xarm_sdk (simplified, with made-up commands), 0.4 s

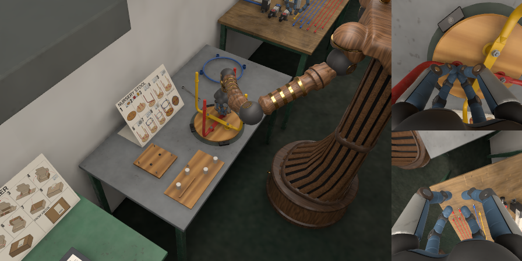R 540 -487 388, 0 0 -100, 43 -90 0, 40, tips 0 -30 179, 30 0 179, 0 30 179, -29 0 178. L 611 275 58, 0 0 -100, -85 53 0, 6, tips 0 13 179, 13 0 179, -1 -12 179, -13 1 179. Base. Camera -42 1617 1579, 35 -55 -75, -84 -54 1
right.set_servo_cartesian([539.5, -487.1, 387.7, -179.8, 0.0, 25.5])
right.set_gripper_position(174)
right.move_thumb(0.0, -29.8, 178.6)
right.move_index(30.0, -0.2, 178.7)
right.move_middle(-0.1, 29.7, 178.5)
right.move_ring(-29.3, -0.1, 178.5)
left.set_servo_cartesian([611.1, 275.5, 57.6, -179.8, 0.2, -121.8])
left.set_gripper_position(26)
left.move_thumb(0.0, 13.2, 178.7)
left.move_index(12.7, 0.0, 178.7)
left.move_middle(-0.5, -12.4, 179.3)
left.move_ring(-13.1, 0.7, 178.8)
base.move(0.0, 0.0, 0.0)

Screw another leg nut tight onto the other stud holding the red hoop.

right.set_servo_cartesian([539.5, -486.9, 388.0, -179.9, 0.0, 25.5])
right.move_index(30.1, -0.2, 178.7)
right.move_middle(-0.1, 29.8, 178.5)
right.move_ring(-29.4, -0.1, 178.4)
left.set_servo_cartesian([610.0, 276.3, 54.5, -180.0, 0.0, -130.0])
left.set_gripper_position(0)
left.move_thumb(0.0, 9.6, 177.9)
left.move_index(9.4, 1.5, 177.2)
left.move_middle(0.1, -8.0, 177.4)
left.move_ring(-9.6, 0.1, 177.2)
base.move(0.0, -0.1, 0.0)
